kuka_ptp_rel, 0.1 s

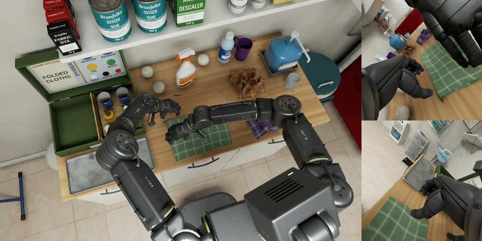R joints 74 14 -95 91 82 -45 -13, 442 117 1047, 0 1 -100, 4 100 1, 49, tips 13 9 104, 17 70 105, 3 70 105, -11 71 102, -23 72 92. L joints 101 24 -142 72 -7 40 85, 564 117 1047, 0 -2 -100, -3 100 -2, 49, tips 13 -8 104, 18 -70 105, 3 -70 105, -11 -71 102, -23 -72 92. Torso joints 901. Base. Camera 141 207 2077, 35 -12 -93, -29 -96 1

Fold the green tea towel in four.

R: PTP_REL {A1 -0.02, A2 0.01, A3 0.22, A4 0.03, A5 0.01, A6 -0.21, A7 -0.02}
R: GRIP(49.0)
L: PTP_REL {A1 0.16, A2 0.02, A3 -0.10, A4 0.19, A5 0.09, A6 -0.05, A7 0.00}
SET_torso({t1 -8.0})
